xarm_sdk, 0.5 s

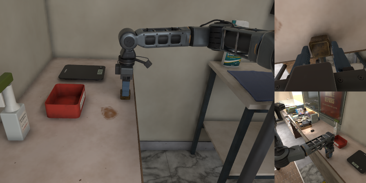R 684 -401 37, 1 0 -100, 0 -100 0, 51. Camera 706 400 488, -8 -87 -49, -100 6 6
arm.set_servo_cartesian([683.8, -401.1, 37.3, -180.0, -0.6, 0.1])
arm.set_gripper_position(461)

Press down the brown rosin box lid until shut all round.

arm.set_servo_cartesian([683.7, -401.2, 44.3, -180.0, -0.6, 0.1])
arm.set_gripper_position(488)
